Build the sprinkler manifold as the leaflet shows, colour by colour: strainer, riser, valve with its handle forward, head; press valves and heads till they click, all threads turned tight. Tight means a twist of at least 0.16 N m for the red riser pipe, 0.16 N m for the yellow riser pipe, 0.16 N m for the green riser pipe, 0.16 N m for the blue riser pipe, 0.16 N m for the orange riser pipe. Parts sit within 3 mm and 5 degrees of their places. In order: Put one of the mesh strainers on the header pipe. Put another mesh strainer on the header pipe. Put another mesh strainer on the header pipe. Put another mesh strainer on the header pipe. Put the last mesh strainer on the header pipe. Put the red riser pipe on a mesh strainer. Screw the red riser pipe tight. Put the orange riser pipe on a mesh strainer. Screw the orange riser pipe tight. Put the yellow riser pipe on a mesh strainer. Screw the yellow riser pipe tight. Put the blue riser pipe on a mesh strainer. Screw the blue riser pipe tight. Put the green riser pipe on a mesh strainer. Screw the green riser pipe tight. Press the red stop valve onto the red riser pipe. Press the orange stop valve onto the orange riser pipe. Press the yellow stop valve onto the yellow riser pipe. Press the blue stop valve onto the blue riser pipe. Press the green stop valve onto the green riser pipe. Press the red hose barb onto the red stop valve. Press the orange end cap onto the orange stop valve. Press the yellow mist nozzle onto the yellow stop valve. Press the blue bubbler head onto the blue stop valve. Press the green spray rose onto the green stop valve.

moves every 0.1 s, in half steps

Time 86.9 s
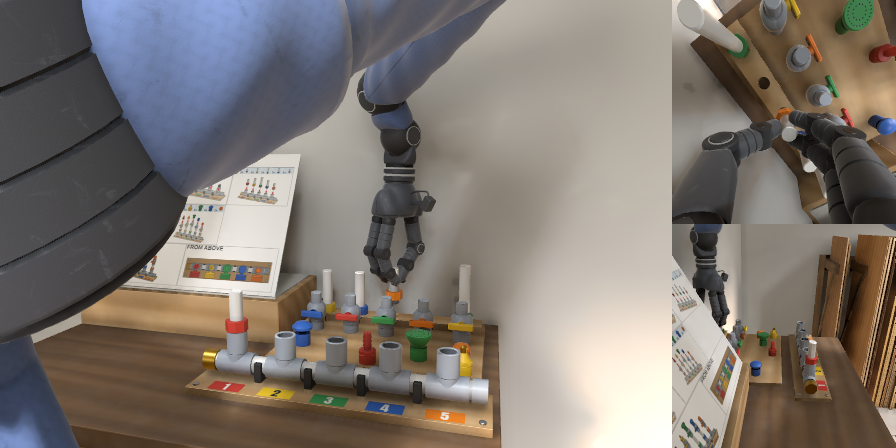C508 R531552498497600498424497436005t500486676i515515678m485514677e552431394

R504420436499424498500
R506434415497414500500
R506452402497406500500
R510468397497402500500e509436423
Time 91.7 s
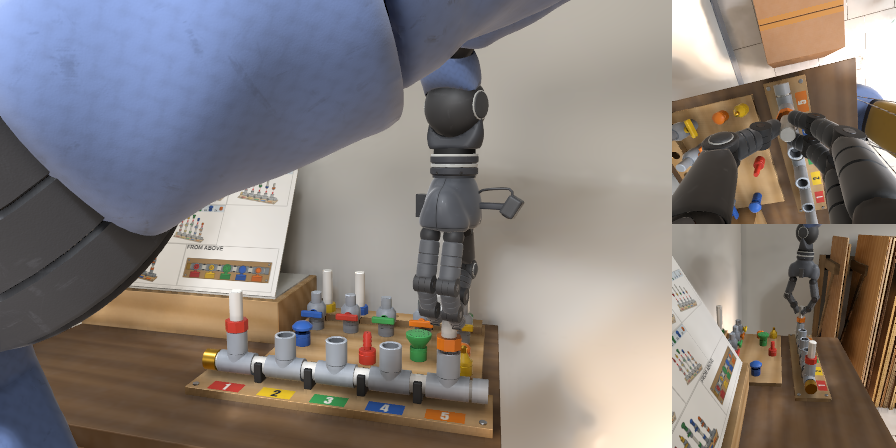C508 R540548417500600500438500422005t500486676i515514677m485513677e589430325

R496500495500596500500
R496500495502596499500e510512493
R496500495500596500500m500488496
R495500496500596500500e508512497
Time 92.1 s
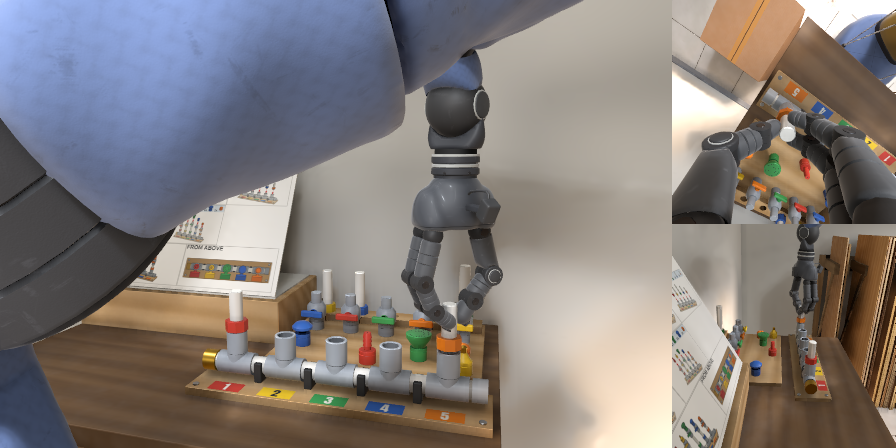C508 R541548416500600500401500483005t500486676i515514677m485513677e590432325

R495500496500596500500
R493500498500596500500e506512501
R493500498501596502500
R493500498500594500500e506510498
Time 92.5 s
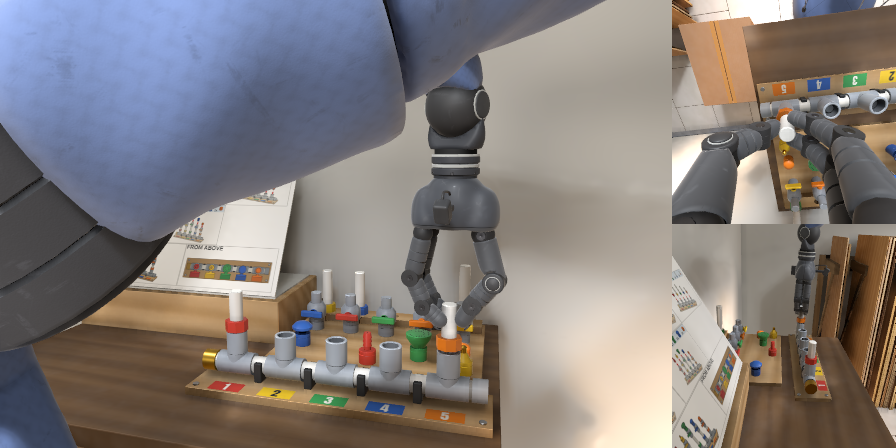C508 R541548416500600500415500553005t500485676i515514677m485513677e591434324

R493500498500594500500
R492500499500592500500e506510501
R493500500500592500500
R493500500500596500500e506512501
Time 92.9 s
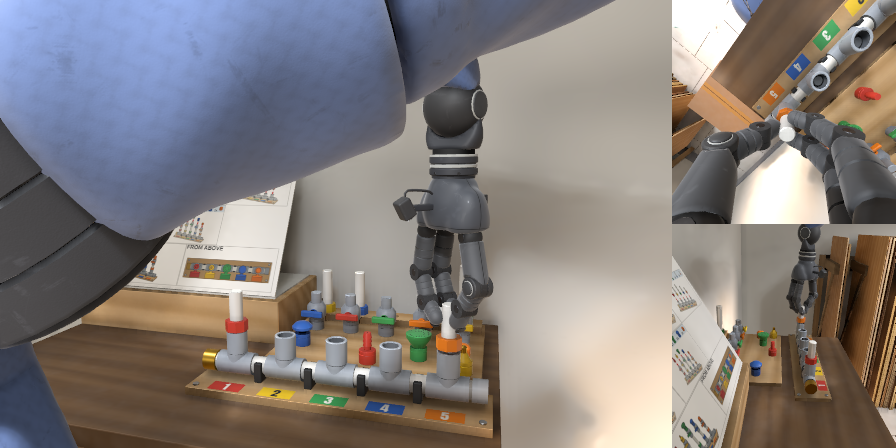C508 R540548415501600500470501596005t500485676i515513677m485513677e592436325

R493500500500596500500
R494500502500596500500e506510498
R494500502501578502500
R494500502502540499500
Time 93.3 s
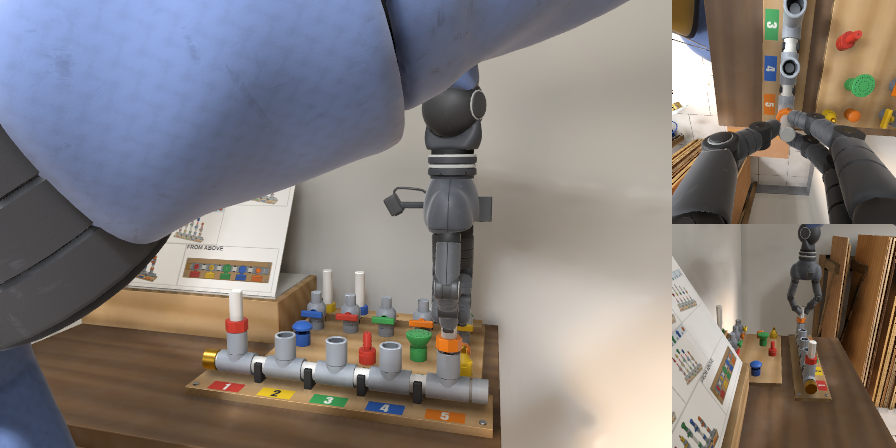C508 R539548415500600500531500595005t500485676i515514677m485513677e592437325

hold
hold
Rt500515494i500490496m500491497e499496496
R497500502500498500500t500506498i500496499m500497499e495484494
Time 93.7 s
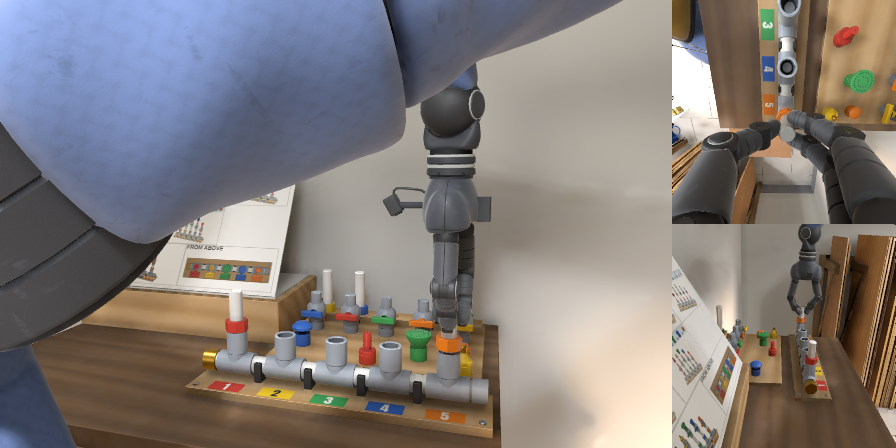C508 R539548415501600500532500595005t500485676i515514677m485513677e592436325

R497500502500494500500t500499500i500501500m500501500e494484495
R497500502500484500500t500498500i500502500m500502500e495486496
R498500501500454500500t500497500i500503500m500504500
R498500501500424500500t500497499i500504500m500505500e498494494
